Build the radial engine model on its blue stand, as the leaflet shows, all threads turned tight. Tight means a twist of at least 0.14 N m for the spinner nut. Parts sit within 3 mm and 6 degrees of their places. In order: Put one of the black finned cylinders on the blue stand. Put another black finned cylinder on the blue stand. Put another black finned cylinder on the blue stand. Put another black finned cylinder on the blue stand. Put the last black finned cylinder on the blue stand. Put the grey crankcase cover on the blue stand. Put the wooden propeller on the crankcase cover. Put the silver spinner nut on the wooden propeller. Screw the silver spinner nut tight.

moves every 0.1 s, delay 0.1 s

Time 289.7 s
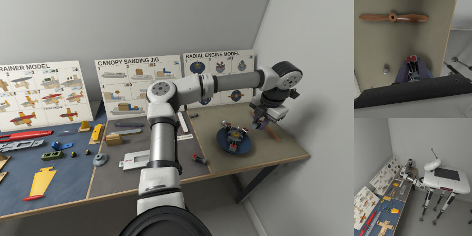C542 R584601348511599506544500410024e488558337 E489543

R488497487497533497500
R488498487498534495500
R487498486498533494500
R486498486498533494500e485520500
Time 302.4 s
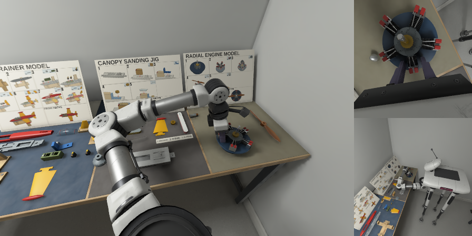C542 R548612343530595497488501401040e445578324 E489543

R484478500501495502504
R466474501503489504500
R449477502506482506500
R437481502509476508500e461478462
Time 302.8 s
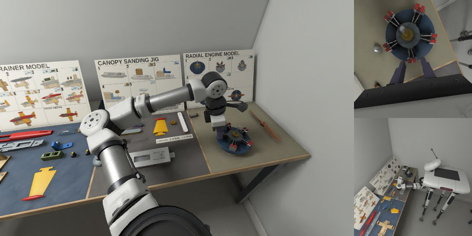C542 R541605343527596501496502400040e440572320 E489543

R433485500511473509500e461479456
R432488498511470508500e463480451
R432491496509468506500e465486448
R432493493506467502500e468495445
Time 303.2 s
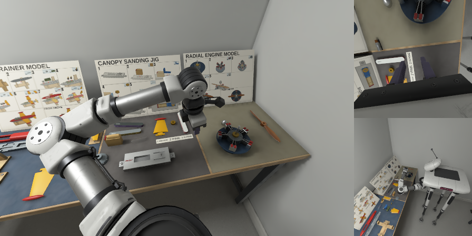C542 R513598343511597523533519407040e424564301 E489543

R432494490503466499500
R433495487501466497500
R434496485500466497500
R434497483500466496500e486490431
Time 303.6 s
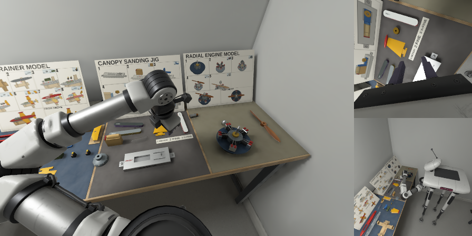C542 R485595339497595531573523436044e411564277 E489543

R434498481500466495500e491491430
R435500479500467494500
R436502479500469492500
R437504477502472491500
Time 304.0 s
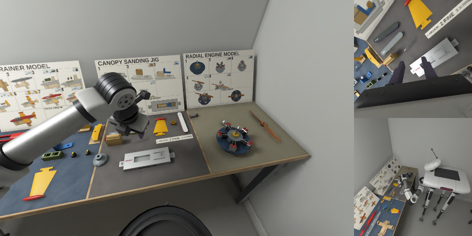C542 R457595331490596528596517479044e407563249 E489543

R440506476504475492500
R447510478504480494500
R456514481504484495500
R468518486504489497500
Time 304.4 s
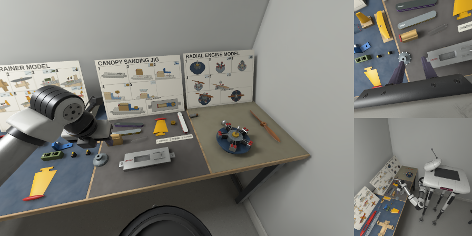C542 R432597321491595529599504515044e409573225 E489543

R480519491502493498500
R491513496501497500500
R497507499
R501502500500500500500
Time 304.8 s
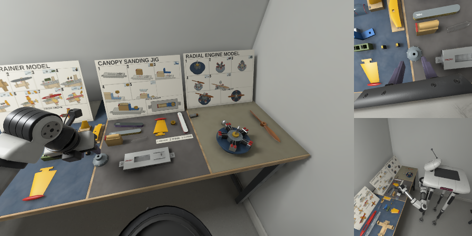C542 R422604317491595531596500527044e411581216 E489543

R501501500
R500500500
hold
hold
R501510504
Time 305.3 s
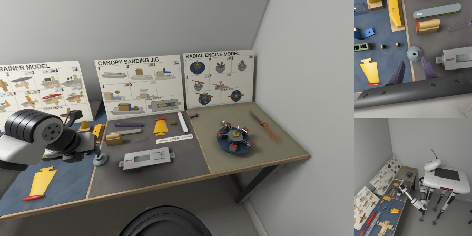C542 R422605317491595531596500527044e411581216 E489543

R502520509500499500500
R501526511
R500525510
R499520507
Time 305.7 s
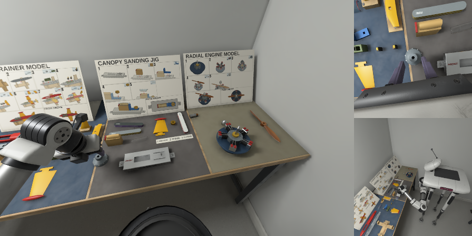C542 R423612320491595531596500528044e411584218 E489543

R499513504
R499507502
hold
R500500500
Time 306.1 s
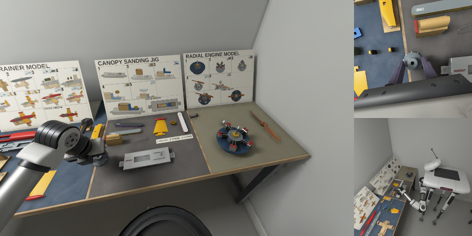C542 R422618322491595531596500528044e411587219 E489543

R500500500500500500460
R500500500500500500460
R500500500500500500460
R500500500500500500463
hold
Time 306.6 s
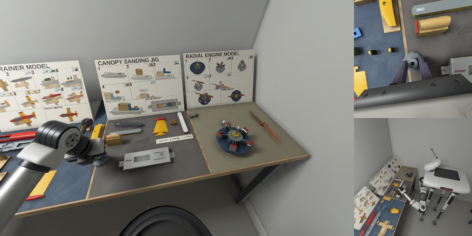C542 R422618322491595531596500528023e411587219 E489543

hold
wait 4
R501488500500501500500
R503474501499502501500e496487508
R509459503498504502500
